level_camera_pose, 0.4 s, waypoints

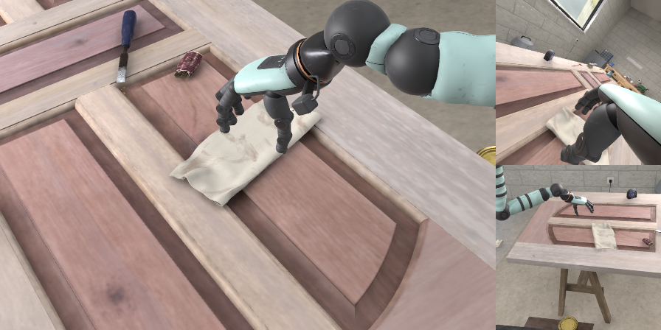R -48 625 771, -14 99 9, -85 -17 50, 70, tips 15 4 125, 24 89 126, 5 89 125, -15 89 122, -37 90 109. Base. Camera 1563, -6 66 75, 100 9 0
R488656443486599509415483550070t500500500i500500500m500500500r500500500l500500500 B500500500

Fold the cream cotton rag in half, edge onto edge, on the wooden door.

R489656442486599509415483550070i500501500
